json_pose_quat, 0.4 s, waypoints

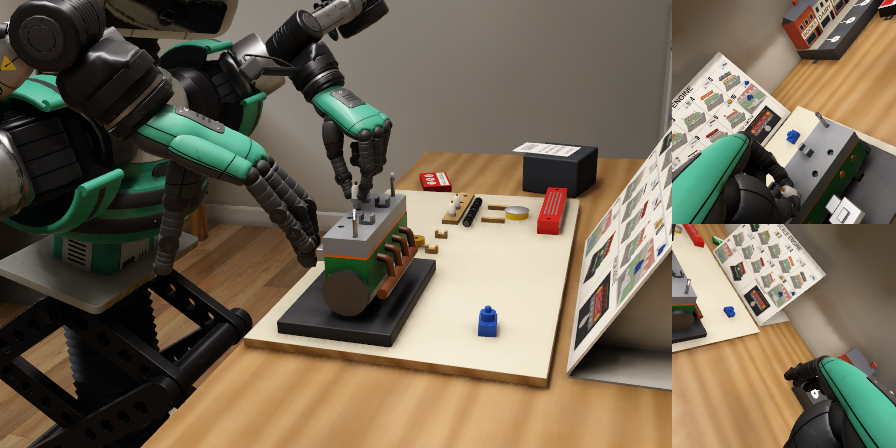R 458 -398 1027, 0 1 -100, 87 50 1, 96, tips 15 -12 123, 21 106 124, 4 106 125, -13 107 122, -28 104 102. L 433 -19 966, 3 -1 -100, -94 35 -3, 0, tips 17 -36 124, 17 -57 125, 6 -45 63, -10 -43 56, -22 -42 51. Base. Camera 759 -907 1256, -35 87 -34, 93 36 -6
{"right": {"position": [0.458, -0.398, 1.027], "rotation": [0.000, 0.501, 0.865, 0.004], "gripper": 0.096, "thumb": [0.015, -0.012, 0.123], "index": [0.021, 0.106, 0.124], "middle": [0.004, 0.106, 0.125], "ring": [-0.013, 0.107, 0.122], "little": [-0.028, 0.104, 0.102]}, "left": {"position": [0.433, -0.019, 0.966], "rotation": [0.011, -0.571, 0.821, -0.013], "gripper": 0.000, "thumb": [0.017, -0.036, 0.124], "index": [0.017, -0.057, 0.125], "middle": [0.006, -0.045, 0.063], "ring": [-0.010, -0.043, 0.056], "little": [-0.022, -0.042, 0.051]}, "base": [0.000, 0.000, 0.000]}

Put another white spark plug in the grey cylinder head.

{"right": {"position": [0.459, -0.398, 1.028]}, "left": {"position": [0.435, -0.018, 0.964], "thumb": [0.019, -0.051, 0.119], "index": [0.019, -0.043, 0.120], "middle": [0.006, -0.044, 0.063], "little": [-0.021, -0.042, 0.051]}}
